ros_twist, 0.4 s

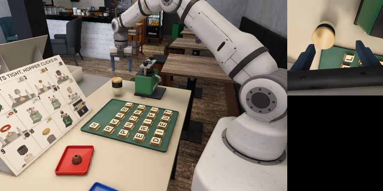R 714 -222 161, 0 -1 -100, -85 -53 0, 78. Base. Camera 107 525 500, 47 -75 -46, -84 -54 2

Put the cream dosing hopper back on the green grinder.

twist: {linear: {x: 0.052, y: 0.035, z: -0.051}, angular: {x: -0.01, y: 0.00, z: 1.03}}
gripper: {position: 0.078}
cmd_vel: {linear: {x: 0.000, y: 0.000}, angular: {z: 0.000}}
